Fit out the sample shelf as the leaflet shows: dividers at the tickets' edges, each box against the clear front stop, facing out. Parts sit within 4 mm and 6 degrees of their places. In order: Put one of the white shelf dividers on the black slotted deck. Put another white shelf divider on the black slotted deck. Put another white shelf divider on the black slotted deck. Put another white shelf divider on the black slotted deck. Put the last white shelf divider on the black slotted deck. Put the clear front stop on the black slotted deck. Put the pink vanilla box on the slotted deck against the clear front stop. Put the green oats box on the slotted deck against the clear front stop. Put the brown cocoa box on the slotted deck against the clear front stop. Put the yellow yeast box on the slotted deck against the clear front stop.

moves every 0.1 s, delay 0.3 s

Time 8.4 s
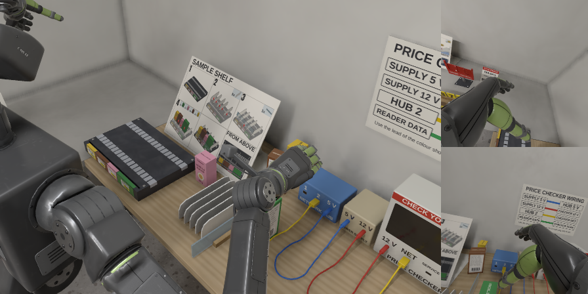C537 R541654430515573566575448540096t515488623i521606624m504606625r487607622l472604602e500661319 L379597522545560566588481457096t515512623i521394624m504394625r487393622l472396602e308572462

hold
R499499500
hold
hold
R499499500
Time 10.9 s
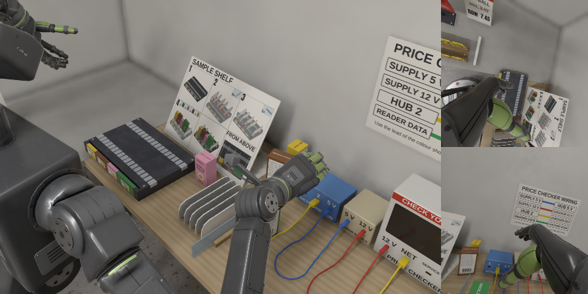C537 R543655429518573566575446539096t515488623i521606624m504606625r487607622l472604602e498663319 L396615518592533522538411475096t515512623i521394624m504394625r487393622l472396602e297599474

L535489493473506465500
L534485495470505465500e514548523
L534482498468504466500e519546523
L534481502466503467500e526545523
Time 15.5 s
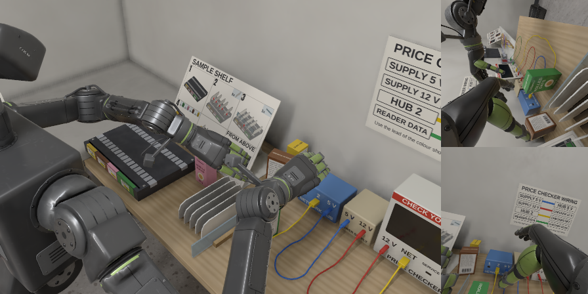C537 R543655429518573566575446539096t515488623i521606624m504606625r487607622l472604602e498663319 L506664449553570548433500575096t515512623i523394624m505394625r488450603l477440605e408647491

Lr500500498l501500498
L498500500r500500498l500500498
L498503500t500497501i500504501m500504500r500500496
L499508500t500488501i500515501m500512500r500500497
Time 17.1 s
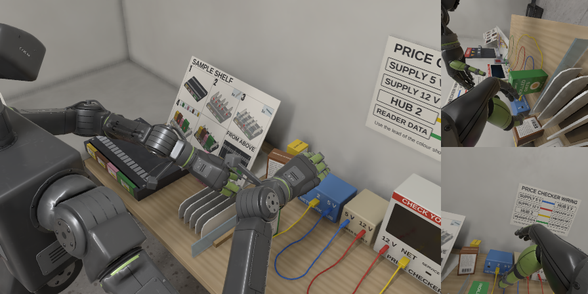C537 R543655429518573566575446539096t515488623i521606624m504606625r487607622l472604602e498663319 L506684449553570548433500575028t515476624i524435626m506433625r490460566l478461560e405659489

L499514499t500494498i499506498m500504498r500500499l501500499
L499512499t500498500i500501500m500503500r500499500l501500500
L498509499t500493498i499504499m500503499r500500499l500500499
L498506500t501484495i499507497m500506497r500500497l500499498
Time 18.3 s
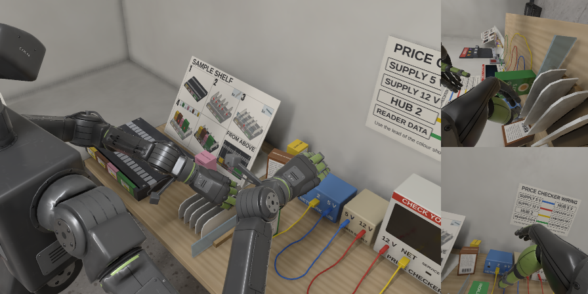C537 R543655429518573566575446539096t515488623i521606624m504606625r487607622l472604602e498663319 L506694449554569548433500575007t515464624i524442625m506442625r490460566l478461559e402665487

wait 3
L498503499501500501500
L497507499502500502500
L497510498502500502500
L498512497502500502500
L499512496502500501500
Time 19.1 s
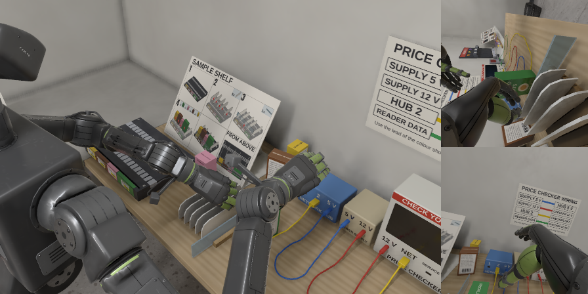C537 R543655429518573566575446539096t515488623i521606624m504606625r487607622l472604602e498663319 L506696449553569549433499575009t515465624i523441625m506441625r490460566l478461559e403665486

L501510496
L501507497
L500504498500500500500
hold
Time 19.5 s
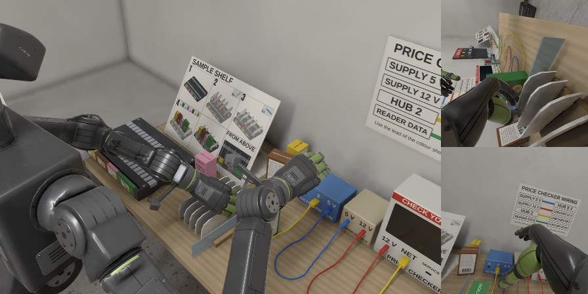C537 R543655429518573566575446539096t515488623i521606624m504606625r487607622l472604602e498663319 L506701447552569551433495574009t515465624i523441625m506441625r490460566l478461559e404667484

hold
Lt500496500i500504500m500504500
hold
Lt500496500m500504500
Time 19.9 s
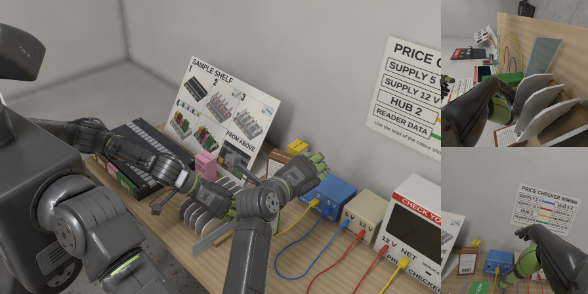C537 R543655429518573566575446539096t515488623i521606624m504606625r487607622l472604602e498663319 L507703447551569551433495574009t515465624i523441625m506441625r490460566l478461559e404668483

Lt500496500i500504500m500505500
Lt500501500i500504500
Li500504500m501500500
Lt501495499i500500499m500501499
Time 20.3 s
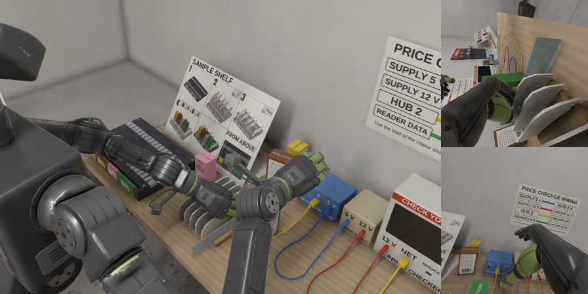C537 R543655429518573566575446539096t515488623i521606624m504606625r487607622l472604602e498663319 L507703447551569551433495574002t515462624i523445625m506445625r490460566l478461559e404668483

Lt501487496i499501499m500503498r500500498l501500499
Lt502483494i499503498m499506497r500500497l501500497
Li499505498m499507497
Li499506498m499507496r500500497
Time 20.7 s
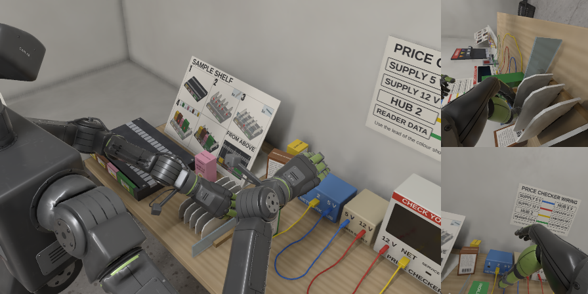C537 R543655429518573566575446539096t515488623i521606624m504606625r487607622l472604602e498663319 L507703447551569551433495574001t515462625i524447625m507446625r490460566l478461559e404668483

Lt501487495r500500497l500500498
Lm500508496l501500498
Lm500507497r500500497l500499498
hold
L499497500i499505498r500499497l500500498
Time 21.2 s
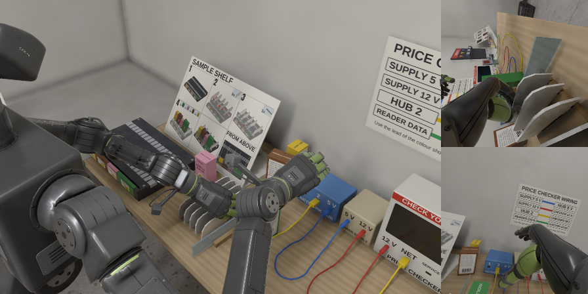C537 R543655429518573566575446539096t515488623i521606624m504606625r487607622l472604602e498663319 L507703447551569551433495574000t515460624i523447625m507447625r490460561l479460555e404668483

L499491500l500499498
L499482500
L498469500
L498456500r499499499l500499499e510475509
L498450500
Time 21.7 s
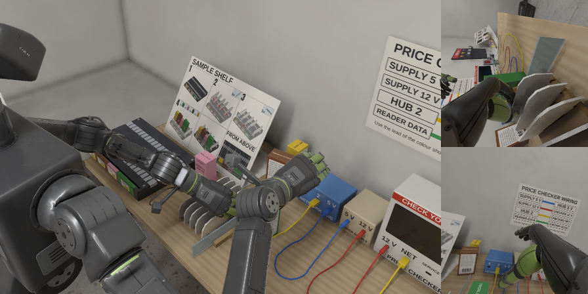C537 R543655429518573566575446539096t515488623i521606624m504606625r487607622l472604602e498663319 L507699447551569551433495575000t515460624i524447625m507447625r490459558l478459552e404666484

L497449502
L491458508r500499499
L483471516
L473485527
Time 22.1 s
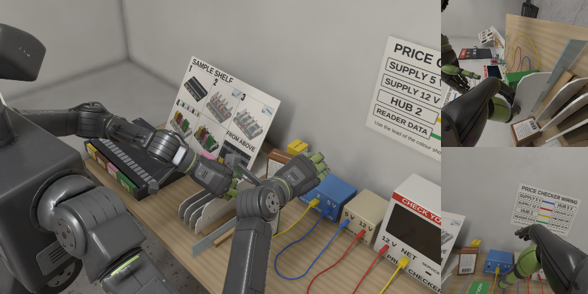C537 R543655429518573566575446539096t515488623i521606624m504606625r487607622l472604602e498663319 L506679447552569551433495574000t515460624i524447625m507447625r490459557l478458551e408655488

L466496535499500499500
L463503538
L462504537499501500500
L462504537499501500500
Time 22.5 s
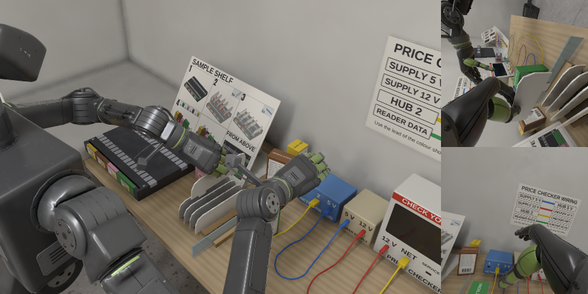C537 R543655429518573566575446539096t515488623i521606624m504606625r487607622l472604602e498663319 L496672458552569550434496575000t515460624i524447625m507447625r490458556l478458551e397652498

L463503537
L463503538499500499500
L462504538
L462504538
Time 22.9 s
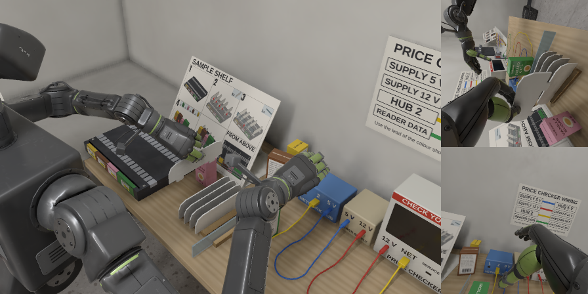C537 R543655429518573566575446539096t515488623i521606624m504606625r487607622l472604602e498663319 L480674475553569549434497575000t515460624i524447625m507447625r490458556l478458551e375652506

L462503538499501500500
L462503538
L463504537499500499500e455485495
L463504537e458484493
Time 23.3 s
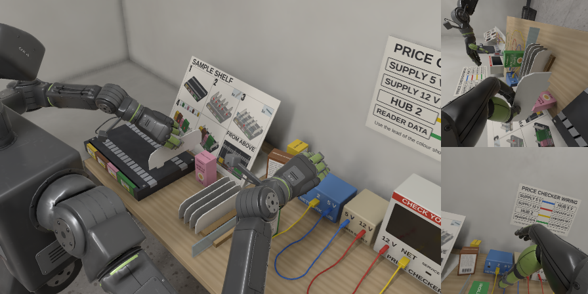C537 R543655429518573566575446539096t515488623i521606624m504606625r487607622l472604602e498663319 L463676492554570547435499576000t515460624i524447625m507447625r490458556l478458551e351648509

L463503538
L463504539499501500500
L463504538
L462504538499501499500
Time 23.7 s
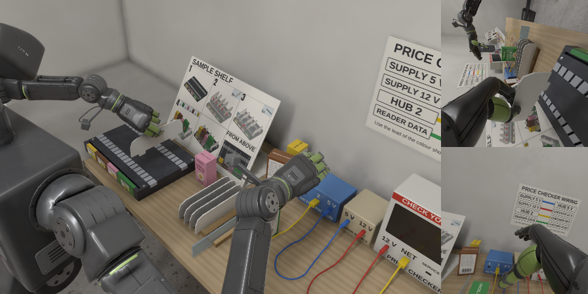C537 R543655429518573566575446539096t515488623i521606624m504606625r487607622l472604602e498663319 L447677509555569547435500576000t515460624i524447625m507447625r490458556l478458551e332642506

L462504538
L463503537
L464503537
L464503538499501499500
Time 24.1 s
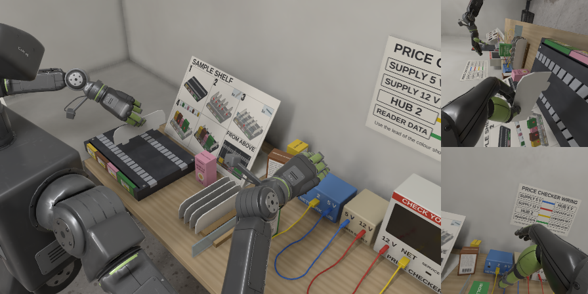C537 R543655429518573566575446539096t515488623i521606624m504606625r487607622l472604602e498663319 L431680526556570545436502577000t515460624i524447625m507447625r490458556l478458551e320640500

L464504537
L467508532e498499499
L472512527500500500500t501487496m499508496r500499500
L482516517
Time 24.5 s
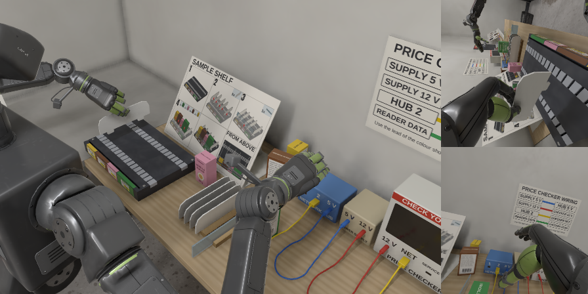C537 R543655429518573566575446539096t515488623i521606624m504606625r487607622l472604602e498663319 L415682543558570543437504578000t515460624i524447625m507447625r490458556l478458551e315640497

L492520507
L497515502
L499508500
L500502499
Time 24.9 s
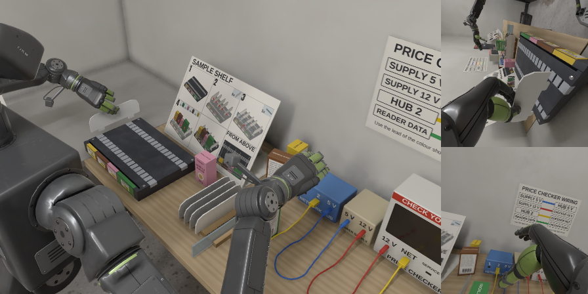C537 R543655429519573566575446539096t515488623i521606624m504606625r487607622l472604602e498663319 L407689552558570543437505578000t515460624i524447625m507447625r490457556l478458551e316642498

hold
hold
L499499499
hold
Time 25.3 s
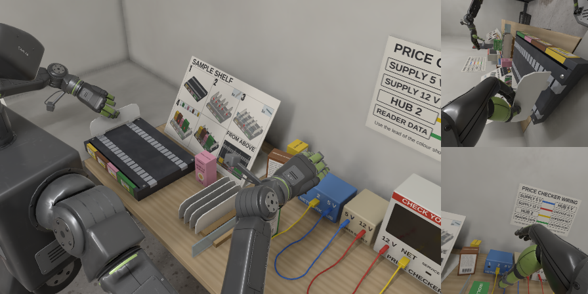C537 R543655429518573566575446539096t515488623i521606624m504606625r487607622l472604602e498663319 L407692552558570543437504578000t515460624i524447625m507447625r490457556l478458551e316643498

hold
L500499499
hold
L500499498
hold
L500499499
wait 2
